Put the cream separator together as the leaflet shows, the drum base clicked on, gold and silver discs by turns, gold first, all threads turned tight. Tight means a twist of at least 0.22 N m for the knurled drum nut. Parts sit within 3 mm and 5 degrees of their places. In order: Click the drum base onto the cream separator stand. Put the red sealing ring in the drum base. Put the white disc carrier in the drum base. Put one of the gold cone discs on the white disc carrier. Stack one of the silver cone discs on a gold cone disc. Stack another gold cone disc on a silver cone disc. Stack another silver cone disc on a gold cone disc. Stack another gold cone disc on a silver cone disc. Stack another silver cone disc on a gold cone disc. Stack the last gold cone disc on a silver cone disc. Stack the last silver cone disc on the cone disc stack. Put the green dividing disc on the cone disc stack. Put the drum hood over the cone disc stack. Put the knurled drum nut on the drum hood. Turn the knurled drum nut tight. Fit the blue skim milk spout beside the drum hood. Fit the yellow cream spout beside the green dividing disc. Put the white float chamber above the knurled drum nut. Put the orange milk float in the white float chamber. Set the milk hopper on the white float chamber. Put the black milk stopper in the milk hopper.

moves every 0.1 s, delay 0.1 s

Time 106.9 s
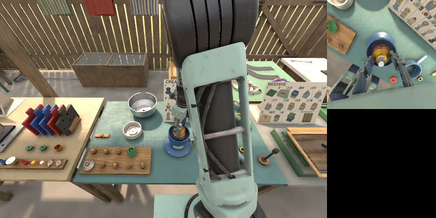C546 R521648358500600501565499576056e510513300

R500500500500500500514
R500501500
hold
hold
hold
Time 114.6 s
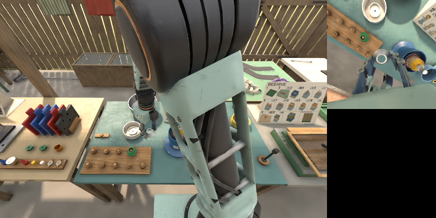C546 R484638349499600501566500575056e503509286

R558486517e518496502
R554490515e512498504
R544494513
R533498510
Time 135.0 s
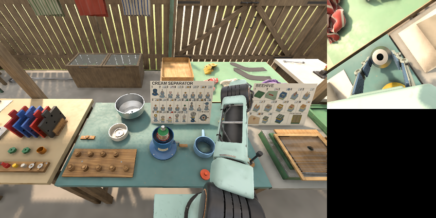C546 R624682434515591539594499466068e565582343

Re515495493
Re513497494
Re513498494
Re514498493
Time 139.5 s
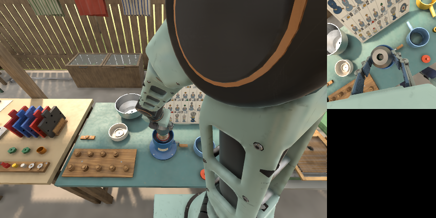C546 R497636353514591539594500466068e511504276

R500519499
R500514499
R500511500
R500509500
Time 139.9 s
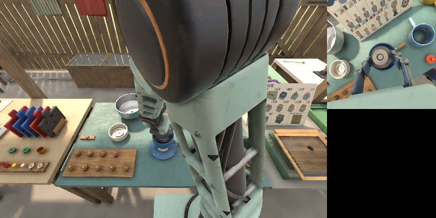C546 R497645353513591539594500466068e502508280

R500506500
R500503500
hold
R500501500
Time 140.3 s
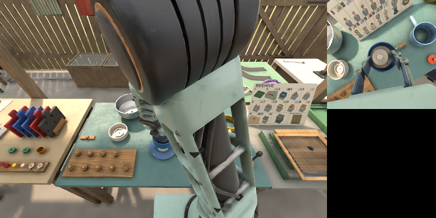C546 R497648353513591539594500466068e499509282

hold
hold
R500500500
hold
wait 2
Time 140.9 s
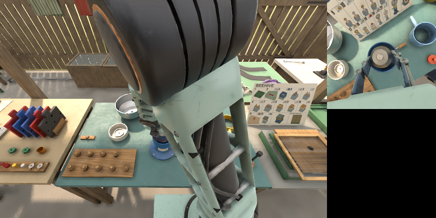C546 R497648353513591539594500466068e499509282

R500500500500500500514
hold
hold
R500501500
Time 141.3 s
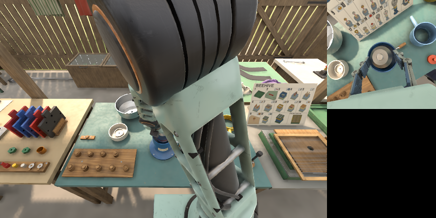C546 R497648353513591539594500466082e499509282

hold
R500499500
R500495500
R500487500
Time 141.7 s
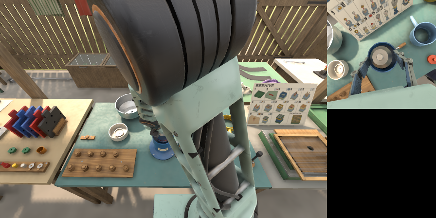C546 R497648353513591539594500466082e499509282

R501476500
R505464499499500500500
R516462499498500501500
R536474497496500502500
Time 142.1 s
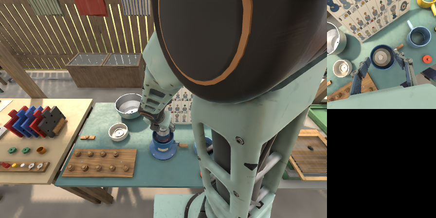C546 R498636353513591538594501466082e510504277

R552492496494499502500
R557509495493499502500
R556521495493500501500
R553526496493500501500
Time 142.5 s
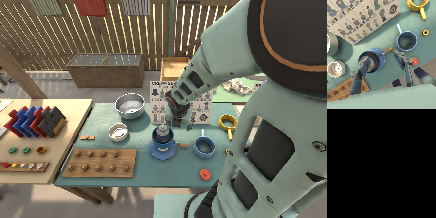C546 R520634351509595531594501467082e524501273

R552527496494499501500
R550526497494499501500
R548525496495499501500
R549526496495499502500
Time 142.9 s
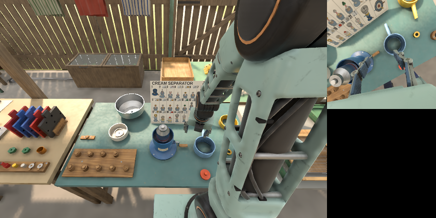C546 R542646349507597521595500468082e527504285

R551527496494499502500
R554529496494500501500
R554528496494500501500
R554528495494500501500
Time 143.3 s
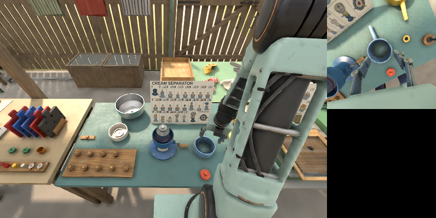C546 R565658347504599513595500468082e541510300

R554529495494499501500
R550531496495499501500
R546532496495500501500
R536529497
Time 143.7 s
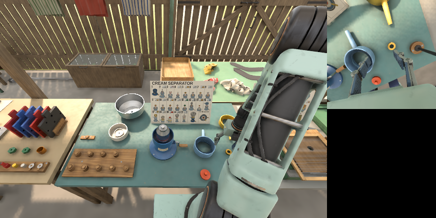C546 R588671345501600504595500470082e559521311

R525525498498500500500
R514517499
R507509500499500499500
R503503500
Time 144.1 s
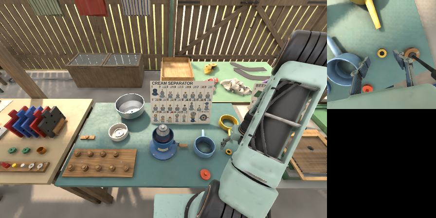C546 R597681344500600500595500470082e570532316

R501502500
hold
hold
hold
R500507500500500500473
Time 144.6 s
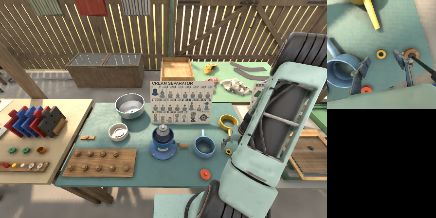C546 R598682344501600500595499470082e570533317

R500514501
R500515501
R500512500
R500507500501500500500
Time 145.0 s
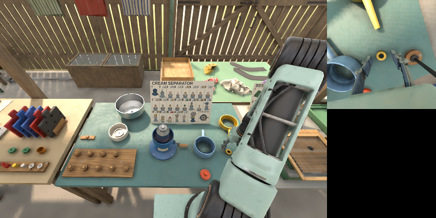C546 R598686344501600500595499470059e572536319

R500504500
R500502500
hold
hold
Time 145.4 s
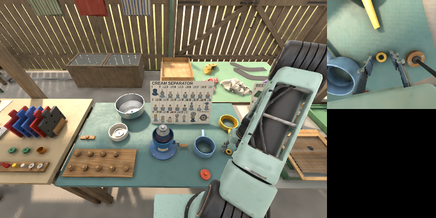C546 R598689344501600500595499470055e573538320

R500500500500500500469
hold
hold
hold
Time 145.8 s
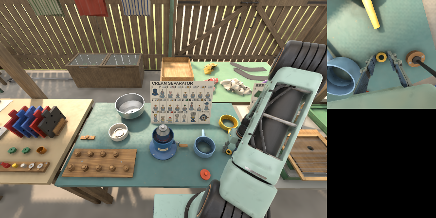C546 R598689344501600501595499470038e573538320

hold
hold
R500498500
R500489500
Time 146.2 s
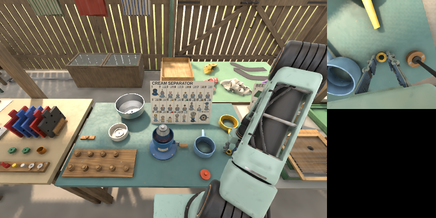C546 R598689344501600501595499470034e573538320

R499478500500499500500e487484494
R492466500500495500500e479475489
R482458502500489500500e474468483
R466459503499478500500e469468481
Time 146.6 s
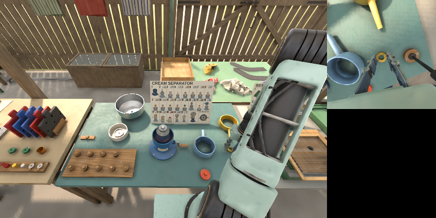C546 R595678344501600501597499475034e568531317

R452464505499469500500
R445470505499465500500
R442472505499463501500
R442474505499463501500
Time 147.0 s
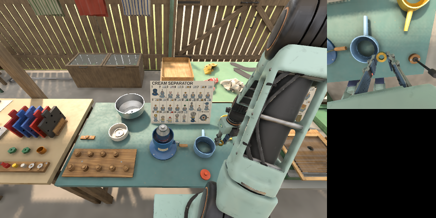C546 R575662346501600501598499521034e554518308

R442474506499463501500
R441473506500462501500
R441473505500462501500
R443474505500463501500
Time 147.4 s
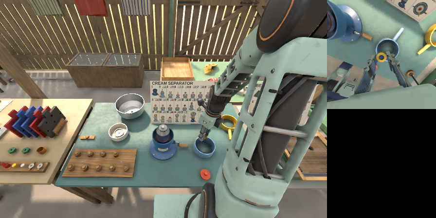C546 R549651349501600501571499570034e542510299

R442473506499463501500
R442474506499464500500
R442474507500463501500
R444476506500464501500
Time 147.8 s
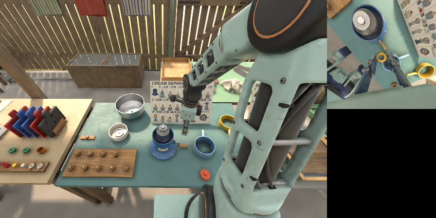C546 R524639352501600501523499597034e535506292

R447480505500466501500
R455486505500472501500
R467493504500479501500
R480497502500487501500
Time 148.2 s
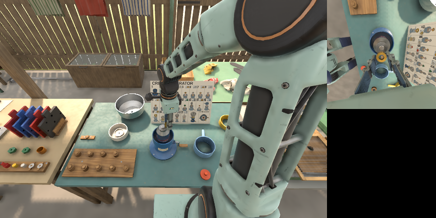C546 R503631354501600501476499597034e531506291

R490500501500494501500
R495500501500497501500
hold
hold
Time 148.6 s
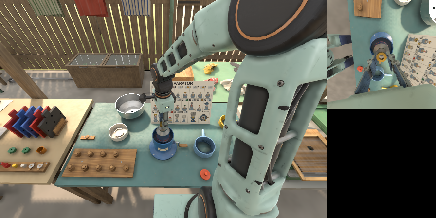C546 R498631355500600501467499594034e530507293

R500500500500500500500
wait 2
R500505499
R500510499
R500510500
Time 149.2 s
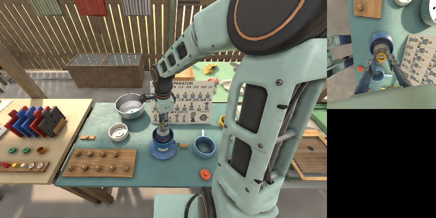C546 R498632354500600501466499594034e530507293

R500507500
R500505500
R500503500
hold
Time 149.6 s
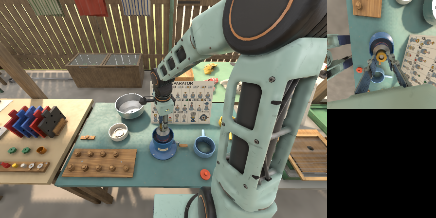C546 R498635355500600501467499594034e530508296

hold
R500501500500509500500
R500501499500521500500
R500501499500535500500
R500501499500545500500
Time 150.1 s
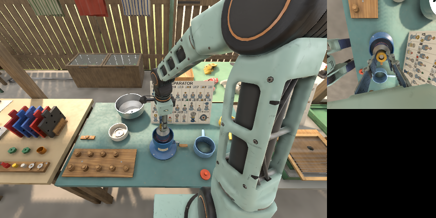C546 R498635355500600501481499598034e529508296

R500501499500550500500
R500501499500551500500
R500501499500552500500
R500501499500551500500
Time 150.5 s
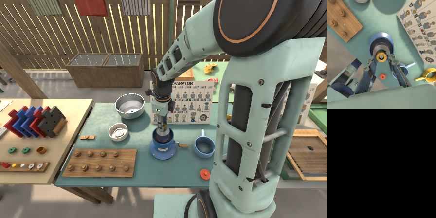C546 R498635355500600501549499587034e526507294

R500501499500550500500
R500501499500551500500
R500501499500550500500
R500501499500550500500
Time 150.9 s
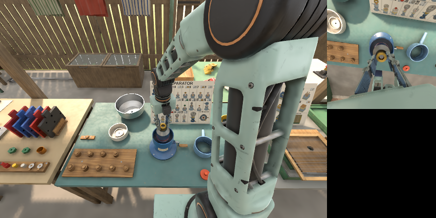C546 R498635355500600501596500528034e523507293

R500501499500551500500
R500501499500551500500
R500501499500551500500
R499501499500551500500
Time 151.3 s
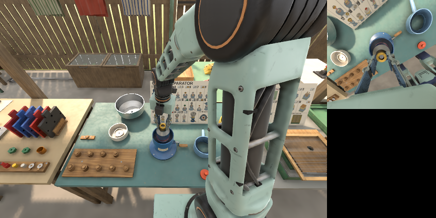C546 R498636355500600501589501455034e520507292

R499501499500551500500
R500501499500552500500
R500501499500550500500
R500501499500551500500
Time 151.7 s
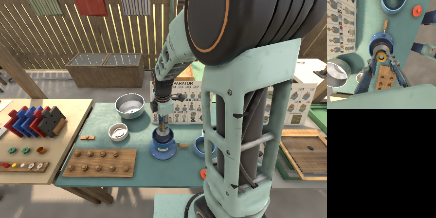C546 R498636355500600501533501406034e517507291

R499501499500550500500
R500501499500551500500
R500501500500551500500
R500501500500547500500
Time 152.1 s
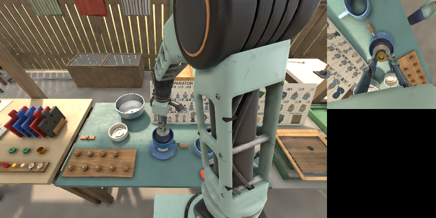C546 R498636355500600501459501409034e513507290

R500501500500530500500
hold
hold
R500501499500500500500
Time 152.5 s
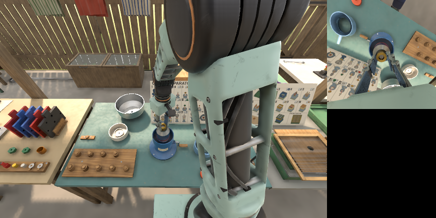C546 R498636355500600501423500436034e511508290

hold
hold
R500500500500500500500
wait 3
R500500500500499500513
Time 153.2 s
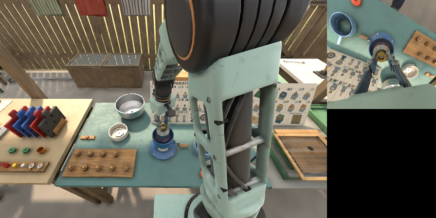C546 R498636355500600501423500437034e511508290

R500501500500496500500
R500501500500487500500
R500501500500475500500
R500500500500463500500
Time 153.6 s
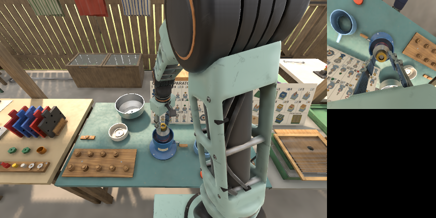C546 R498636355500600501429500430047e512508290

R500500500500453500500
R500499500500449500500
R500500500500448500500
R500500500500448500500
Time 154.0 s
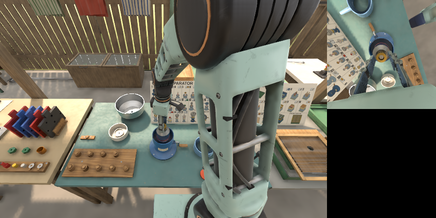C546 R498636354500600501485501401047e515507291

R500500500500449500500
R500500500500449500500
R500500500499447500500
R500500500499448500500
